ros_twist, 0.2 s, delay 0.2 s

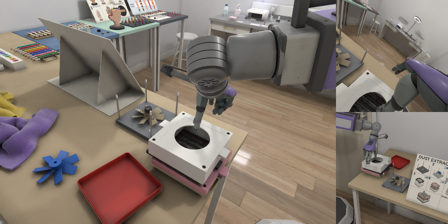R 523 74 897, 5 -7 -100, -2 -100 7, 93, tips 15 -8 122, 24 102 119, 6 103 123, -10 35 88, -21 38 87. Base. Camera 391 517 1216, 40 -71 -58, -85 -52 5

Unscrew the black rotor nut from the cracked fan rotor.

twist: {linear: {x: 0.005, y: 0.000, z: 0.012}, angular: {x: 0.00, y: 0.00, z: 0.00}}
gripper: {position: 0.093}
thumb: {thumb_x: 0.000, thumb_y: 0.021, thumb_z: 0.000}
index: {index_x: 0.000, index_y: -0.017, index_z: 0.002}
middle: {middle_x: 0.001, middle_y: -0.017, middle_z: 0.000}
ring: {ring_x: 0.001, ring_y: 0.002, ring_z: -0.006}
little: {little_x: 0.002, little_y: 0.001, little_z: -0.014}
cmd_vel: {linear: {x: 0.000, y: 0.000}, angular: {z: 0.00}}
